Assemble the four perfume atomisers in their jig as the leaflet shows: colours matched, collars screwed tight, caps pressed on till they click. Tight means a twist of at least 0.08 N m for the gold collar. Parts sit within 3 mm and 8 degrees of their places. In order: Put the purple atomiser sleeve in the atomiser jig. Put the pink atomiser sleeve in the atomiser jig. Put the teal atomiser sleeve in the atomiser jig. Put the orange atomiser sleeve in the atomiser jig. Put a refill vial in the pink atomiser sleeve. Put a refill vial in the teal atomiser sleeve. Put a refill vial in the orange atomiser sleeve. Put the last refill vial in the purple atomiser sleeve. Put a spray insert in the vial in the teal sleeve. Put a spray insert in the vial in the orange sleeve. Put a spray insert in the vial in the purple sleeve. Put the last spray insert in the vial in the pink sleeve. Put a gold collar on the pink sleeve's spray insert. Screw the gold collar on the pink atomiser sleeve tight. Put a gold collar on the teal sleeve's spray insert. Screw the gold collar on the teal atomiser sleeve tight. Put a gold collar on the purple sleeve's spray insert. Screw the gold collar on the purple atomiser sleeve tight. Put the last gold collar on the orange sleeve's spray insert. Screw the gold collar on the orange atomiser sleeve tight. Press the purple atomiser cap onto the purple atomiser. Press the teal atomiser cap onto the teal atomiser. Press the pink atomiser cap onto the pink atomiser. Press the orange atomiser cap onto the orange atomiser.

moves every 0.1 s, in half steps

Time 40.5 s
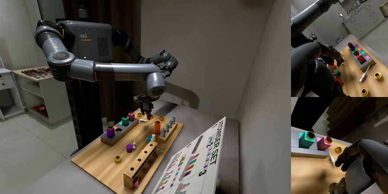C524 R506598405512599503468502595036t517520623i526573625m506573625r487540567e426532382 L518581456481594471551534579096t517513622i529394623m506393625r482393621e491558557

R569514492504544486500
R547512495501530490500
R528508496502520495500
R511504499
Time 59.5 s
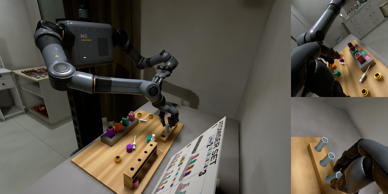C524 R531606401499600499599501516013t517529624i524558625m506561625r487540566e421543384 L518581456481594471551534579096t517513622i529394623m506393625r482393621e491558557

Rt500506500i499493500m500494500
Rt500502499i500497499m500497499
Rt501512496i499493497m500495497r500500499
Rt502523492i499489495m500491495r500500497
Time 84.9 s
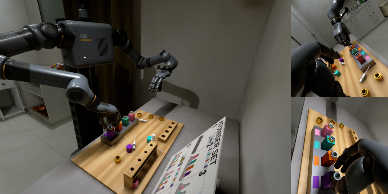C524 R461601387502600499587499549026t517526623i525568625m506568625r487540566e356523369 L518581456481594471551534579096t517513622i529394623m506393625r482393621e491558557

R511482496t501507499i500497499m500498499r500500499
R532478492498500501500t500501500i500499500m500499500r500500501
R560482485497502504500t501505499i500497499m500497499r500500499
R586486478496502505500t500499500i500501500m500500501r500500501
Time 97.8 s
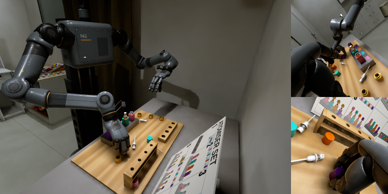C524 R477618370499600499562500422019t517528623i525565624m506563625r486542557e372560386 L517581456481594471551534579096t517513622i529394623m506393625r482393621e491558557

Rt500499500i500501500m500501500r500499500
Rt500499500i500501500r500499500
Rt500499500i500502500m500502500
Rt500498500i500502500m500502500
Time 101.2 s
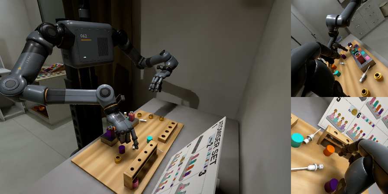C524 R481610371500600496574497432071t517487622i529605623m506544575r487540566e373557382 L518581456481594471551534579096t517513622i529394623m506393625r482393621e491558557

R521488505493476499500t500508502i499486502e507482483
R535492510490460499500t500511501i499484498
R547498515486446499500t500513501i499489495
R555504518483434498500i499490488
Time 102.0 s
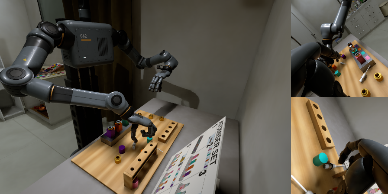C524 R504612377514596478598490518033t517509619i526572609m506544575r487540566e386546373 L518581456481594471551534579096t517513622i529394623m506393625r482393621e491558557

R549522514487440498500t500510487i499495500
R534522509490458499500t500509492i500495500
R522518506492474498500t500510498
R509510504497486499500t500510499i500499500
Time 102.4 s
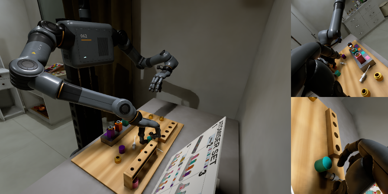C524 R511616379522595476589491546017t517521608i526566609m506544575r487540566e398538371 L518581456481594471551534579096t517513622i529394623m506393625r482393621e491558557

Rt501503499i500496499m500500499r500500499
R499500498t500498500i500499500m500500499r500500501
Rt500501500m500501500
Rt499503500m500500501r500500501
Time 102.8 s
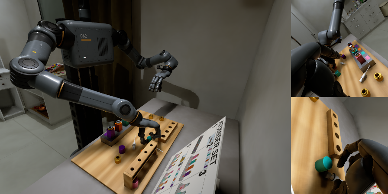C524 R511616378522595477588491547014t517524608i526564609m506544575r487540567e399537370 L518581456481594471551534579096t517513622i529394623m506393625r482393621e491558557

Rt500504500i500501500
R500508500t501504498i500496498m500500499r500500498
R500522500500502500500t500501500i500501500m500500499r500500499
R501532502i500501501
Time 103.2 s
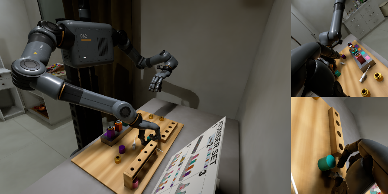C524 R511620378521595477589492546010t518528607i526564608m506544574r487540566e399538371 L518581456481594471551534579096t517513622i529394623m506393625r482393621e491558557

R503534501m500500501r500500501
R500526500t500504500i500496500
R498512501i500495500
R500502500t500504500i500495500
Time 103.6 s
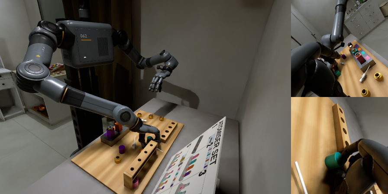C524 R511624379521595477588491546006t517530607i525562609m506544575r487540567e400541373 L518581456481594471551534579096t517513622i529394623m506393625r482393621e491558557

Ri500495500
Rt500502500i500495500
Ri500495500
Rt500499500i500499500
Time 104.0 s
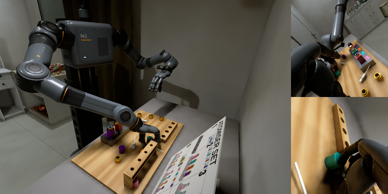C524 R511624379521595477588491546002t517532608i525556609m506544575r487540567e400541373 L518581456481594471551534579096t517513622i529394623m506393625r482393621e491558557

Rt501501499i500498499m500500498r500500499
Rt501504498i500497497m500500497r500500497
Rt501505498i500496497
Ri500496499m500500497r500500497
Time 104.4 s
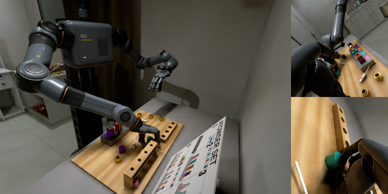C524 R511624378521595476588491546001t517532607i525556608m506544572r487540564e400541373 L518581456481594471551534579096t517513622i529394623m506393625r482393621e491558557

Rt500503500i500498500m500500497r500500497
R500486500m500500497r500500497
R500462500m500500497e494474485
R496434502505502504500r500501498
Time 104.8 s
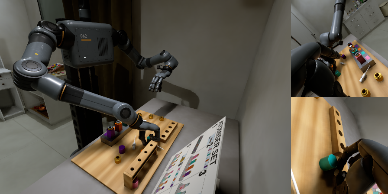C524 R511618378521595477589492546001t517532608i525556609m506544569r487540561e400539371 L518581456481594471551534579096t517513622i529394623m506393625r482393621e491558557

R485410506513502511500
R475400509522502520500i500497499m500500499
R464408513531504531500t501504498m500500498r500501499e500412475
R456418519540504540500t501505498i499496498m500500497r500501498e497438486
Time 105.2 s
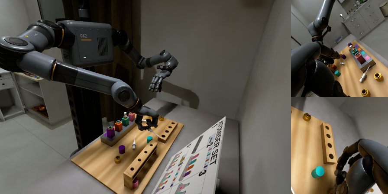C524 R505601380507599490591497542001t517532608i525556609m506544567r487541560e398521365 L518581456481594471551534579096t517513622i529394623m506393625r482393621e491558557

R444430526551504547500
R437436530560506556500t502506498i500495497m500501498r500501498
R431448533565506560500
R431462533565504560500t502507497i500494497
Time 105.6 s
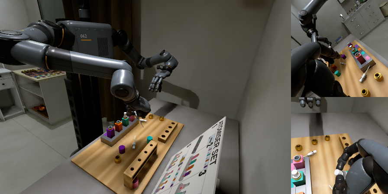C524 R489586389466586537590518540001t517533607i525556609m506545564r486543557e399515364 L518581456481594471551534579096t517513622i529394623m506393625r482393621e491558557

R430476534565504560500m500500499r500500499e523520508
R430486531565506560500
R432498530560506556500
R437508527553504551500
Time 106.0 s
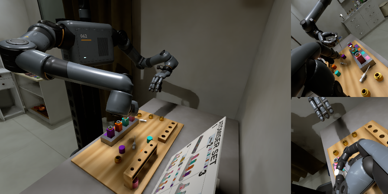C524 R475582396443548567582533547001t517533607i525556609m506545563r486543556e401522366 L518581456481594471551534579096t517513622i529394623m506393625r482393621e491558557

R454514520539502538500
R472516515525502525500
R488510507513502511500t501505498
Rt501503499i500496499r500500501
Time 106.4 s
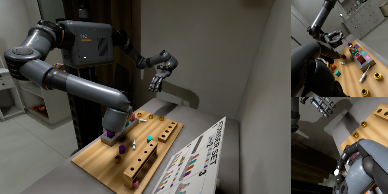C524 R467584399438521575576538553001t517533607i525556609m506545563r486543556e402528367 L518581456481594471551534579096t517513622i529394623m506393625r482393621e491558557

Ri500497499m500499502r500499502
Rt501503499m500499503
Rr500499502
R501502502501500497500m500500502
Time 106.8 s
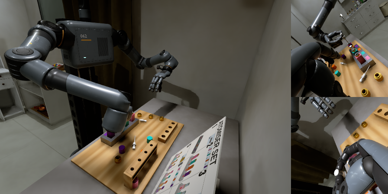C524 R468584399437521575576538553001t517533608i525556609m506544566r487542559e402528368 L518581456481594471551534579096t517513622i529394623m506393625r482393621e491558557

R501506502504500495500
R500510500
R500516500e509504504
R500526500e513508507
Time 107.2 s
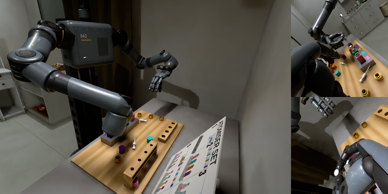C524 R468587400438520576577535554001t517533608i525556609m506544567r487541559e403530368 L518580456481594471551534579096t517513622i529394623m506393625r482393621e491558557

R500538500e515516510
R500548500
R500550500
R500546500
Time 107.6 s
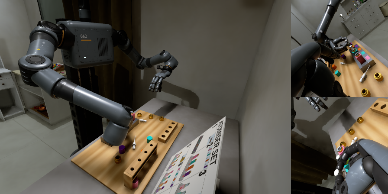C524 R468597399438520576577535554001t517533608i525556609m506544567r487541559e407535371 L518581456481594471551534579096t517513622i529394623m506393625r482393621e491559557

R498538501r500500501
R498520501
hold
hold
Rt501502499
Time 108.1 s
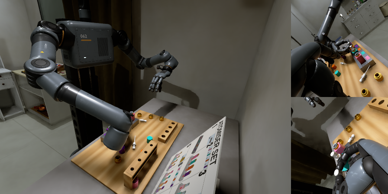C524 R467601400438520576577535554001t517533608i525556609m506544567r487542560e409537374 L518581456481594471551534579096t517513622i529394623m506393625r482393621e491558557

Rt500501500i500499500
Rt500499500i500501500
Rt500499500i500502500
R500500500t500498500i500502500
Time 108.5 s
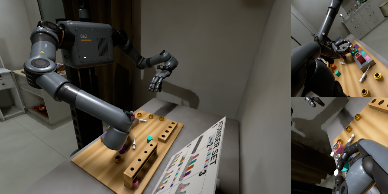C524 R467601400438520576577535554003t516531608i525557610m506544567r487542560e409537374 L518581456481594471551534579096t517513622i529394623m506393625r482393621e491558557

Rt500497500i500503500
Rt500495500i500507499m500500502r500500501
Rt501497500m500500504r500499504
Rt501500500m500500505r500499505
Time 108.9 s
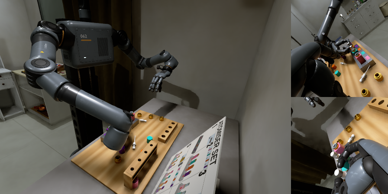C524 R467601399438520576577535554010t517527608i525564609m506544570r487541562e409537374 L518581456481594471551534579096t517513622i529394623m506393625r482393621e491558557

Rm500500505r500499504
Rr500500503
Rm500500502
R500496500t500499500i500501500
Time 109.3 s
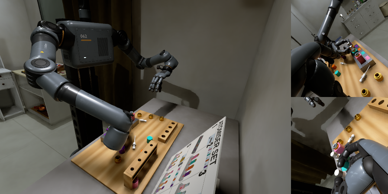C524 R467601400438520576577535554009t517528608i526565609m506544574r487540566e409537374 L518581456481594471551534579096t517513622i529394623m506393625r482393621e491558557

R500480500m500500501
R503468496496502497500
R512484484482510492500
R522506470466520487500e465460473
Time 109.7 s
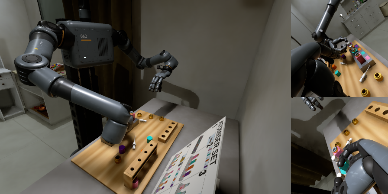C524 R470598397443530576581537546011t517528608i526565609m506544575r487541566e405534370 L518581456481594471551534579096t517513622i529394623m506393625r482393621e491558557

R533526457451530481500
R540538449439538476500
R546544446431542474500
R543542449433542473500
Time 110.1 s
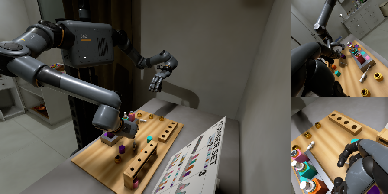C524 R480608385471571564594534504011t517527608i526565609m506544575r487541566e395524365 L517581456481594471551534579096t517513622i529394623m506393625r482393621e491558557

R535532463446532477500
R527524474461522483500e496462493
R523522476467520486500e513458495
R520522478470518487500e512472498
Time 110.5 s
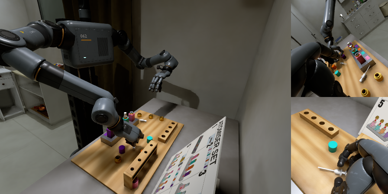C524 R486614378491590543596519479011t517527608i526565609m506544575r487541566e393515363 L518581456481594471551534579096t517513622i529394623m506393625r482393621e491558557

R516520484475516488500e494512501
R513516491479512491500e481538503
R506512494487508493500e481534503
R503504496
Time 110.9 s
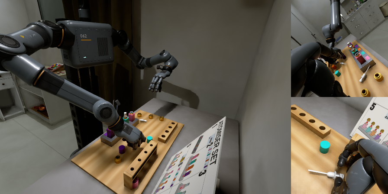C524 R489617376499595532595511471011t517527608i526565609m506544575r487541566e391519363 L517580456481594471551534579096t517513622i529394623m506393625r482393621e491558557

hold
hold
R502516499
R503530496
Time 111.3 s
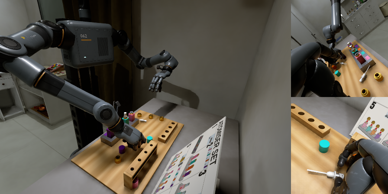C524 R489619376499595531595511470011t517527608i526565609m506544575r487541566e391520364 L518581456481594471551534579096t517513622i529394623m506393625r482393621e491558557

R502534499
R500532500t500503500i500497500
R500520500t500505500i500495500
R499506498
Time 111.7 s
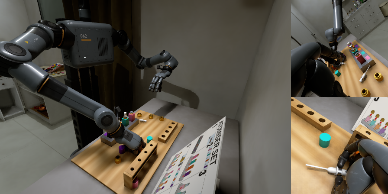C524 R489624375499595531595511471006t517531608i525562609m506544575r487541566e393525365 L518581456481594471551534579096t517513622i529394623m506393625r482393621e491558557

Ri500495500
Ri500495500
Rt500501500i500495500
Rt500503500i500501500
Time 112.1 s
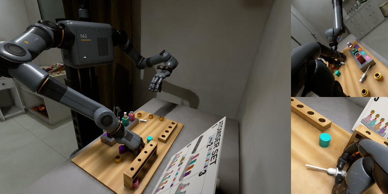C524 R489624375499595531595511470002t517532608i525557609m506544575r487541566e393525365 L518581456481594471551534579096t517513622i529394623m506393625r482393621e491558557

Rt500501499i500499499
Rt501503498i500497498m500500498r500500498
Rt501504497i500493497m500500497r500500497
Rm500500497
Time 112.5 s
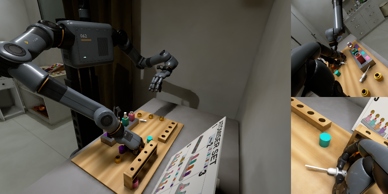C524 R489624375499595531595511470001t517533607i525557608m506544573r487541565e393525365 L518581456481594471551534579096t517513622i529394623m506393625r482393621e491558557

Rt501505498i500494497m500500497r500500497
R500496500m500500497r500500497
R500476500497500499500m500500497
R497454499491496496500m500500497r500500497
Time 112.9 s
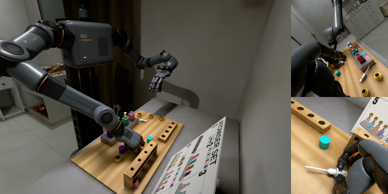C524 R489621375500596530595509471001t517533607i525556608m506544569r487541561e392524364 L518581456481594471551534579096t517513622i529394623m506393625r482393621e491558557

R488432502476488486500
R477414508459480475500m500500497r500501497
R466402514444474464500e388522511
R459400517435470460500m500500497r500501498e383528523
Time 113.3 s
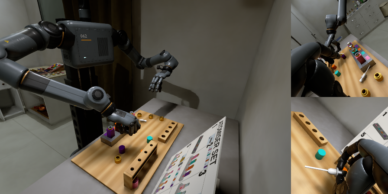C524 R485602376518598497598482488001t517533607i525556608m506544566r487542558e374525365 L518581456481594471551534579096t517513622i529394623m506393625r482393621e491558557

R454408520431468458500e387524532
R456420519434468458500
R459438520441470462500
R462452518445472466500
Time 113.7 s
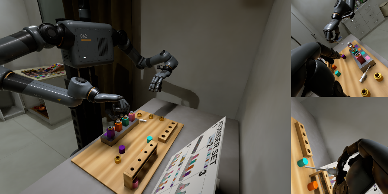C524 R477584380550578462587457526000t517533607i525556608m506544564r487542557e351530373 L518581456481594471551535579096t517513622i529394623m506393625r482393621e491558557

R466462516452476471500
R473476510465482478500e438578584
R485488510475486484500e456606608
R486496503481492490500e472628645
